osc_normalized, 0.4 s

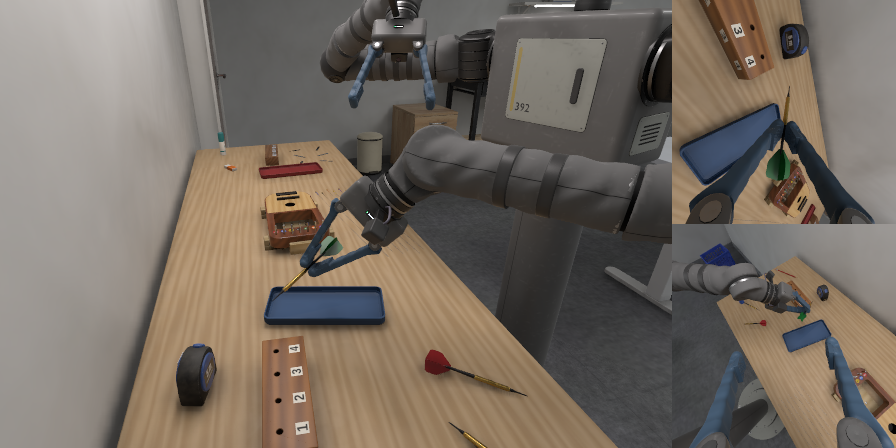R 420 -94 363, 46 48 -75, 72 -69 0, 124. L 641 5 138, 53 -46 -72, 42 -60 69, 3. Camera 882 509 478, -44 -78 -43, -87 50 -2

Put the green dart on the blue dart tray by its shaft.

[0.000, 0.000, 0.000, 0.000, 0.000, 0.000, -1.00, -0.138, -0.098, -0.142, 0.452, -0.300, -0.581, 1.00]
